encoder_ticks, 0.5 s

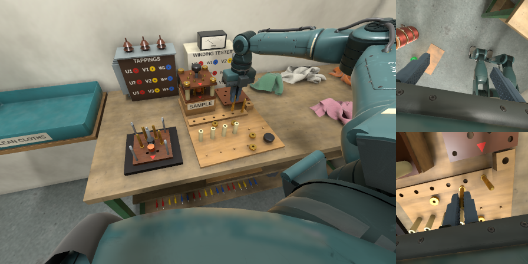R joints 102 61 -115 77 99 -77 27, 503 -443 111, 0 0 -100, -24 -97 0, 9. L joints 0 115 17 117 120 -93 32, 332 365 313, 0 0 -100, 0 -100 0, 110. Torso joints 386. Base. Head -30 48. Camera 98 -40 512, 58 -34 -74, -50 -87 0
3203,2744,736,2922,3177,1176,2355,9,2051,3353,2243,3383,3411,991,2411,110,386,0,0,2048,1708,2590

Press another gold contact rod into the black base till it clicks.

3256,2702,751,3118,3165,1146,2600,0,2052,3351,2241,3385,3408,992,2412,110,387,0,0,2048,1708,2590
